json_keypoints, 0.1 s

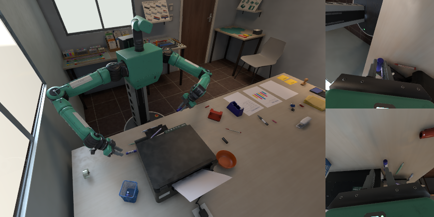R 512 -476 65, 28 55 -79, -95 29 -14, 30. L 507 53 152, -38 -42 -83, 91 0 -42, 17. Base. Camera 1121 -571 927, -60 44 -67, 61 80 -2
{"right": {"points": [478.0, -542.2, 159.3, 535.7, -483.5, 68.4, 488.1, -469.2, 61.3]}, "left": {"points": [552.2, 102.6, 251.2, 523.8, 52.8, 144.2, 490.1, 52.7, 159.6]}, "base": [0.0, 0.0, 0.000]}

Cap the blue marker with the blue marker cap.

{"right": {"points": [469.3, -544.0, 149.7, 521.3, -480.5, 58.6, 474.3, -463.1, 57.7]}, "left": {"points": [552.0, 102.7, 251.3, 519.7, 52.8, 146.1, 493.7, 52.7, 158.0]}}
